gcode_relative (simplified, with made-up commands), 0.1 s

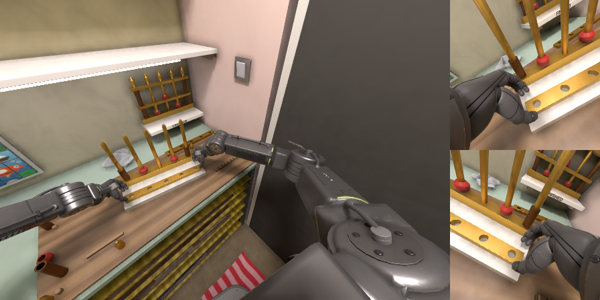R 618 -149 75, -2 31 -95, 100 8 0, 42, tips 12 12 105, 20 66 105, 5 67 106, -8 34 56, -18 33 50. L 592 159 75, 3 -31 -95, -100 -8 0, 41, tips 12 -13 104, 20 -66 105, 5 -66 105, -8 -34 55, -18 -33 50. Base. Camera 129 -39 592, 66 -34 -67, -46 -89 0

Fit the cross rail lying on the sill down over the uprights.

T1 G91 G1 X-1.2 Y0.9 Z-3.9 A0.0 B0.0 C0.0 S41.6
T2 G91 G1 X0.1 Y-0.8 Z-4.4 A0.0 B0.0 C-0.2 S41.1
